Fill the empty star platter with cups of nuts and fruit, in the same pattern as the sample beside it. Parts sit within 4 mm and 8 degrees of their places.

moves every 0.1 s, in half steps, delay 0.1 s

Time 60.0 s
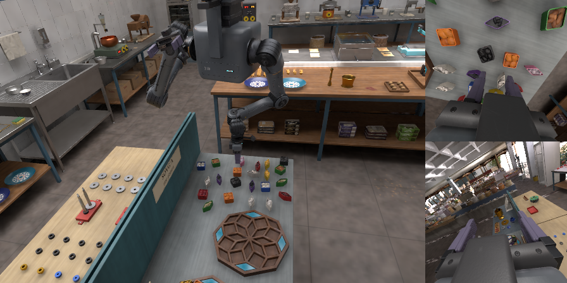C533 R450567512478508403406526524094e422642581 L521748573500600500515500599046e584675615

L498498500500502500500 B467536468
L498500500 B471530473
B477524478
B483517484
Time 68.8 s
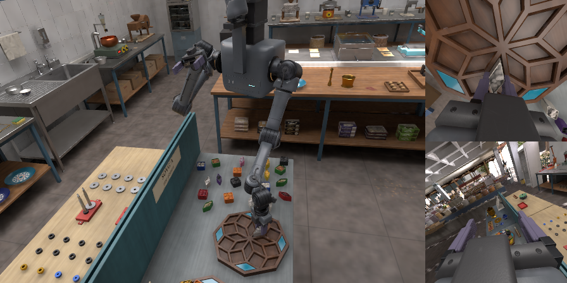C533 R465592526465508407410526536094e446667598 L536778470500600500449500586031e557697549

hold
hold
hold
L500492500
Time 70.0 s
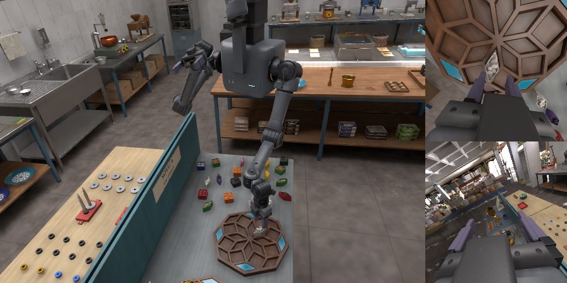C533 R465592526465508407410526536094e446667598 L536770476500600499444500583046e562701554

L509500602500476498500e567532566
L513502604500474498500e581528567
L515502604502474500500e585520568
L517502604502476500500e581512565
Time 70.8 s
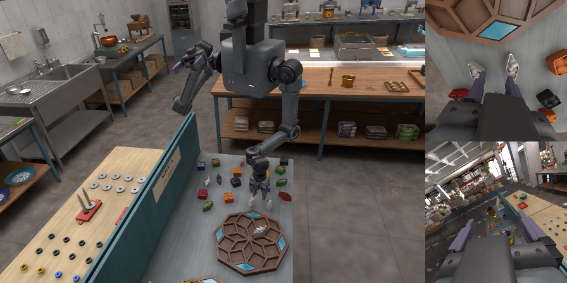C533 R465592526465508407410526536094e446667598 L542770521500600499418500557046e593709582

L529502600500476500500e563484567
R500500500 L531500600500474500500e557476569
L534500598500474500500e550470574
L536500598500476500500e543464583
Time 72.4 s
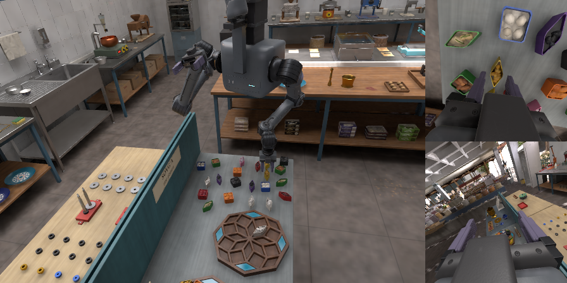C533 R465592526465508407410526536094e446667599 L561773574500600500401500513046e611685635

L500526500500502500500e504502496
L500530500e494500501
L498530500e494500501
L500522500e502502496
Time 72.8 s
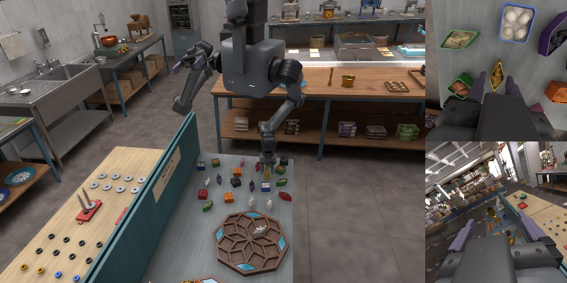C533 R465592526465508407410526536094e446667598 L561777574500600500401500514046e611686635

L502512500e507502495
hold
hold
hold
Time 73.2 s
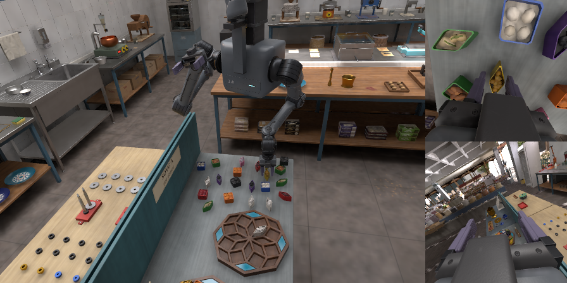C533 R465592526465508407410526536094e446667598 L561781574500600500401500514046e611686634

L500500500500500500481
hold
hold
hold
hold
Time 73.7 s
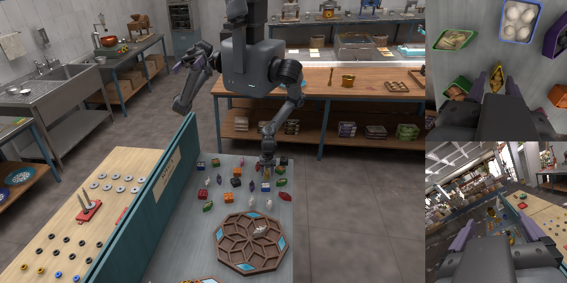C533 R465592526465508407410526536094e446667598 L561781574500600500401500514045e611686634

hold
hold
L500492500
L498482498500500500495
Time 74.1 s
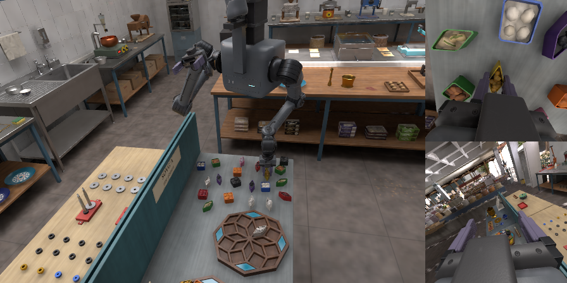C533 R465592526465508407410526536094e446667598 L561780574500600500401500514031e611686634

L493468489500504500500
L483454474500508500500
L465448452500514500500
L449450432500522500500
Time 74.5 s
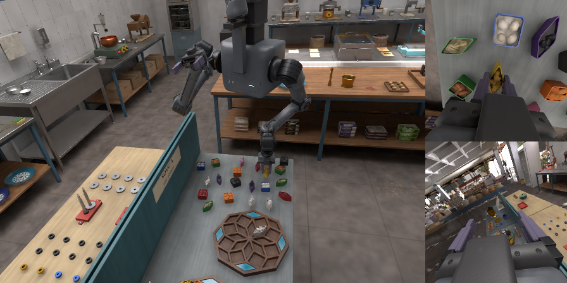C533 R465592527465508407410526536094e446667598 L558772570500600500402500518031e617689627

L443462417500526498500
L439476411502526498500
L433488410502528500500
L433496412500528502500
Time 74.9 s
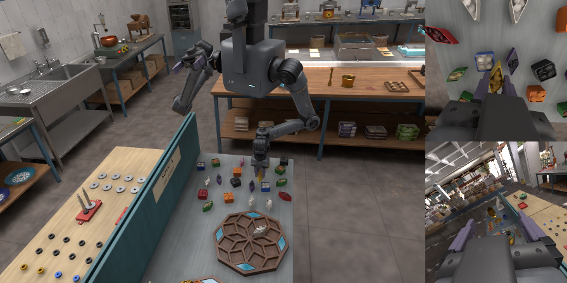C533 R465592526465508407410526536094e446667598 L546765552501600500407501537031e621701592

L435500411500528502500
L437500411500528500500
L435498411498528500500
L435498411498528500500
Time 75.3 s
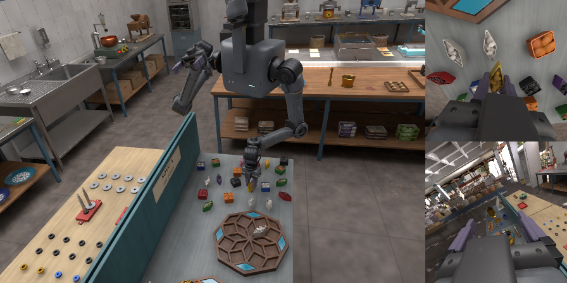C533 R465592526465508407410526536094e446667598 L531765532500600500417500556031e602708584

L437500413500528500500
L437500413500528502500
L437498411500528502500
L437498411498528500500
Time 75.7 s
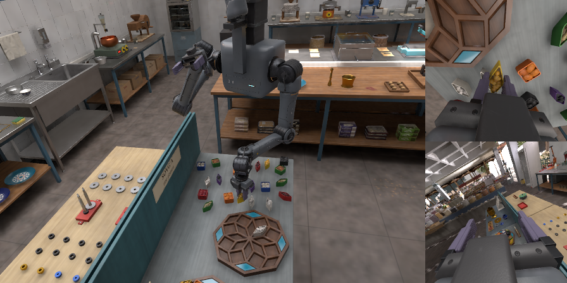C533 R465592526465508407410526536094e446667598 L517765512500600501432500573031e583709574

L441500417498526500500
L447502428500522502500
L463502450500514502500
L479504472498508500500
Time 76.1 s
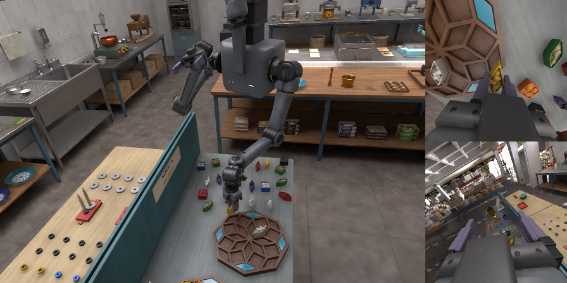C533 R465592526465508407410526536094e446667598 L504765495500600501446499584031e565704562

L493504487498504500500
hold
L502500500
hold
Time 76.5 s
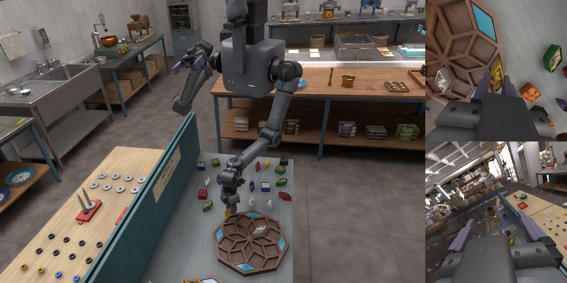C533 R465592526465508407410526536094e446667598 L502766493500600500449500586031e561702559

hold
hold
L500514500
L502528500
L502536500
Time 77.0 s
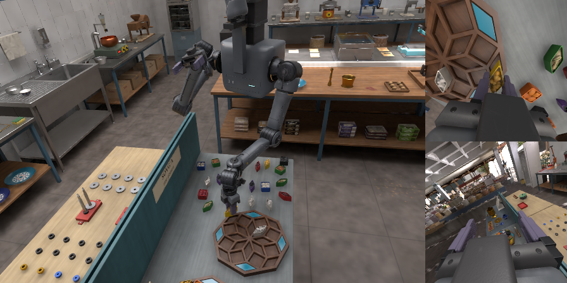C533 R465592526465508407410526536094e446667598 L503767493500600500449500586031e561702559

L500538500
L500534500500498500500
L500526500
L500516500
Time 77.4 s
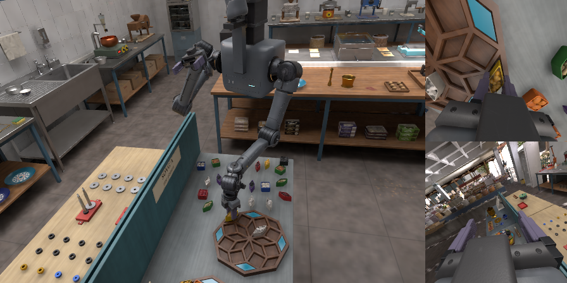C533 R465592526465508407410526536094e446667598 L503775493500600500448500585031e559702560

L500510500500500500510
L500504500500500500505
hold
hold
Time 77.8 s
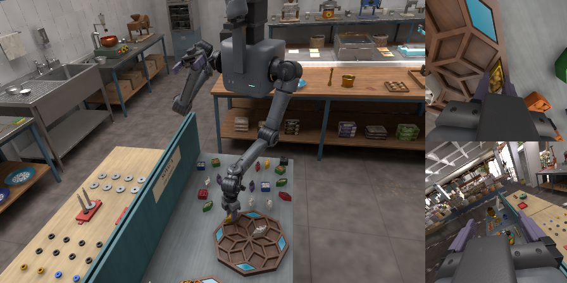C533 R465592526465508407410526536094e446667598 L503778493500600500448500585031e558702559

hold
hold
hold
L500492500
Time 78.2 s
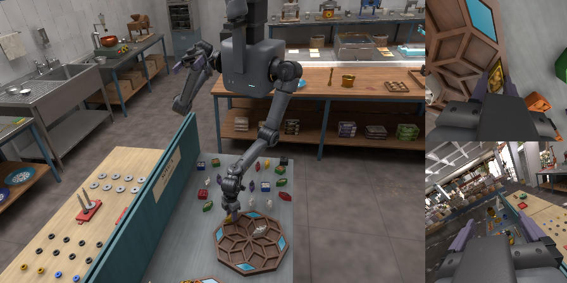C533 R465592526465508407410526536094e446667598 L503778493500600500448500585036e558702559

L500482500
L500472500
L502468500
L500480498
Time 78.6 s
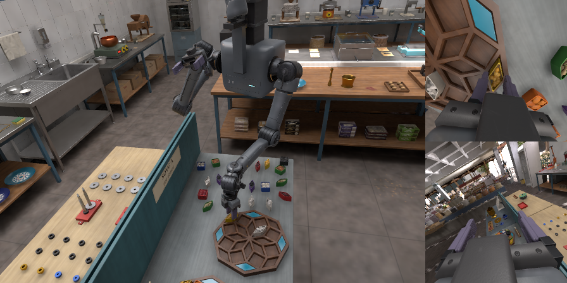C533 R465592526465508407410526536094e446667598 L503774493500600500448500585036e560702560

L500494498e510502497
Le514504498
hold
Le513502495
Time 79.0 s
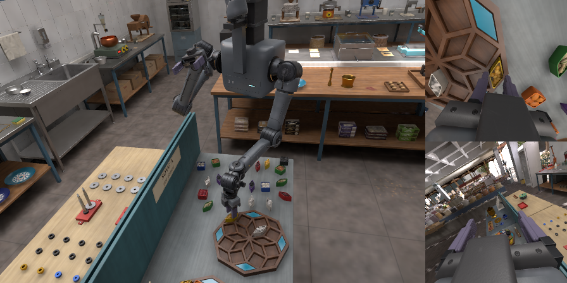C533 R465592526465508407410526536094e446667598 L503771493500600500448500585036e562703559

hold
L506498501500500500510e513502495
L513492507500498500500
L518488516500496500500
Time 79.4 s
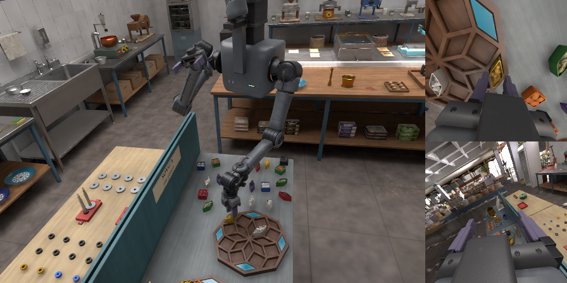C533 R465592526465508407410526536094e446667598 L504771493500600500448500585036e564703558

L504494541500492500500
L475500560500488500500
L441500562500486500500
L418500553500486500500
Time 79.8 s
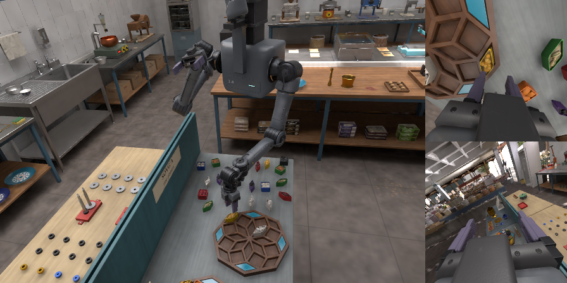C533 R465592527465508407410526536094e446667598 L502770503501600500442501581046e568705563

L406498548500486500500
L406500546502486500500
L411502541502488502500
L424506534500490502500
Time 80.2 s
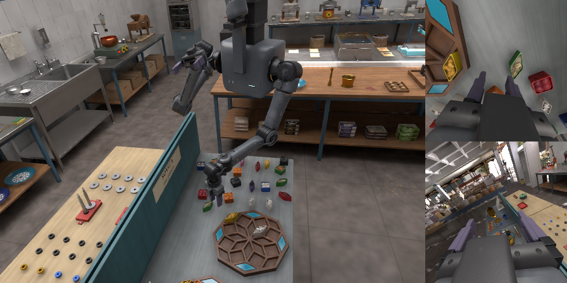C533 R465592526465508407410526536094e446667598 L481770514500600500433500574046e557702563

L449510523500492500500
L475514511
L492510503500498500500
L498506502
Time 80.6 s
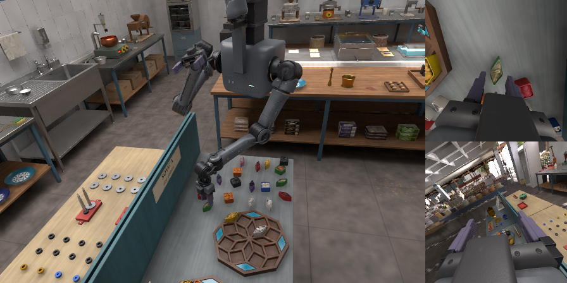C533 R465592526465508407410526536094e446667598 L472772518501600500430500571046e548698562

hold
hold
hold
L500514498
L500526498
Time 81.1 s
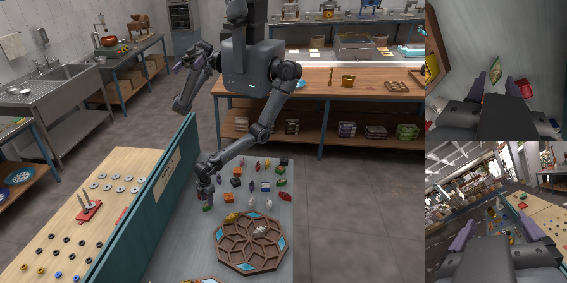C533 R465592526465508407410526536094e446667598 L471773518500600500430500571046e547697562

L500530500
L500530500
L500522500
L500512498
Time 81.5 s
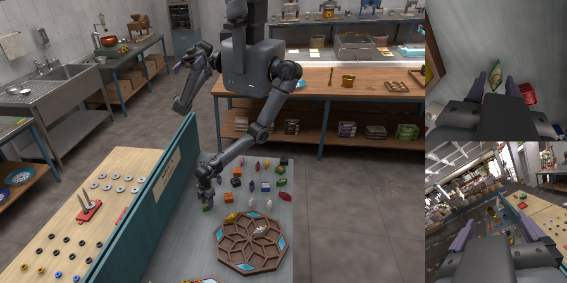C533 R465592526465508407410526536094e446667598 L471779518501600500430500571046e545696561

hold
L500502500
L500500500500500500481
L500500500
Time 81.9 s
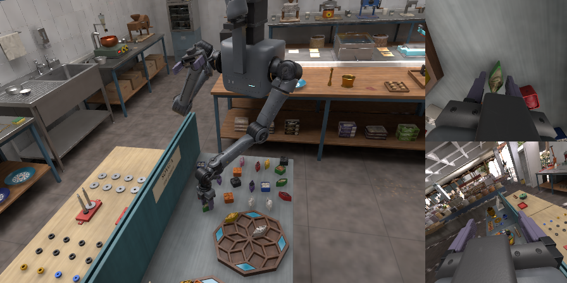C533 R465592526465508407410526536094e446667598 L471781518500600500430500571046e545696561

hold
hold
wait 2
L500498500500500500495
L500492500
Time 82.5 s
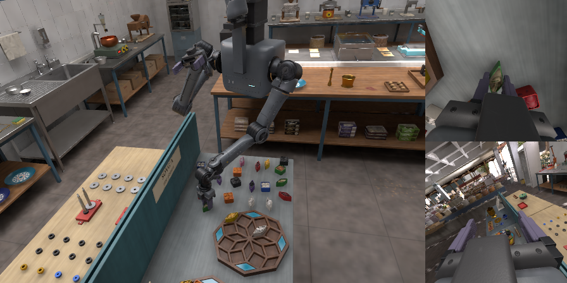C533 R465592526465508407410526536094e446667598 L471781518500600500430500571031e545696561

L502484500
L511468495500496500500
L521454490500490500500
L542448482500480500500
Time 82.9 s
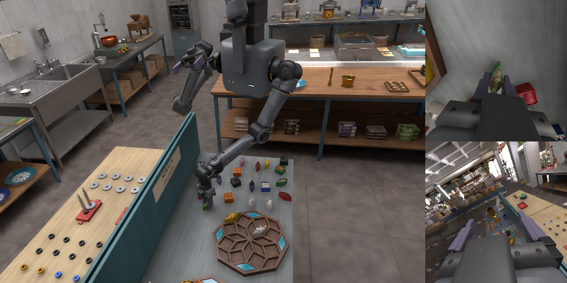C533 R465592526465508407410526536094e446667598 L472777517500600500429500570031e547697562

L559450472500472500500
L574462466500466500500
L578478464500464500500
L580490464500462498500
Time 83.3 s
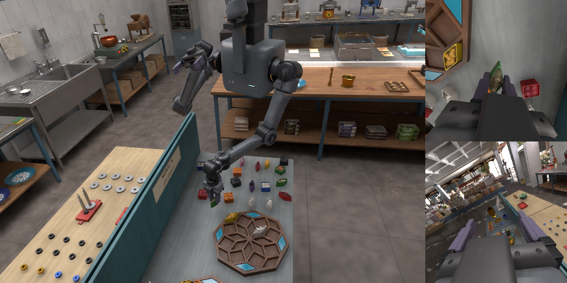C533 R465592526465508407410526536094e446667598 L482767513500600500418500558031e558702564

L580498464500462498500
L581500462500462500500
L580502464500464500500
L578500464500464498500
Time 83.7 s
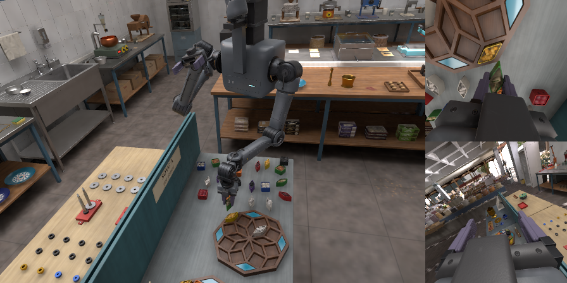C533 R465592526465508407410526536094e446667598 L502765503500600500404500528031e567706565

L578500464500462498500
L581500462500462500500
L580502464500464500500
L578500464498464500500
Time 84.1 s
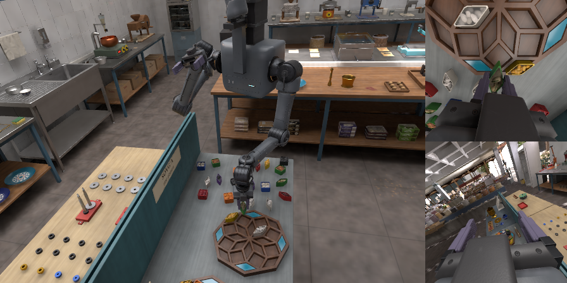C533 R465592526465508407410526536094e446667598 L520765495500600501400500499031e574707566

L578500464498464498500
L581500462500464498500
L579500462500464500500
L572500468500464500500
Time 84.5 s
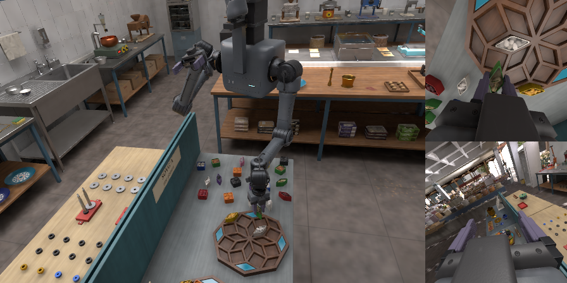C533 R465592526465508407410526536094e446667598 L538765487500600500404500472031e579707566

L565502473500470500500
L547504479500480500500
L526504487500488500500
L509504495500494498500
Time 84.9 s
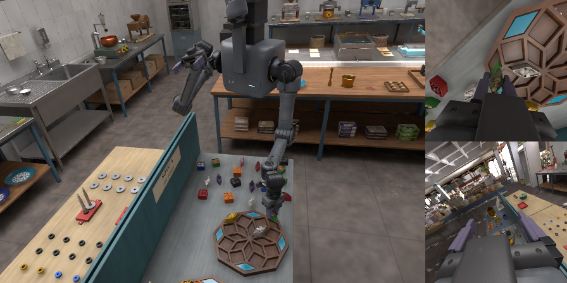C533 R465592526465508407410526536094e446667598 L551765481500600500412500452031e580707564

hold
L500500500
hold
hold
L500514498
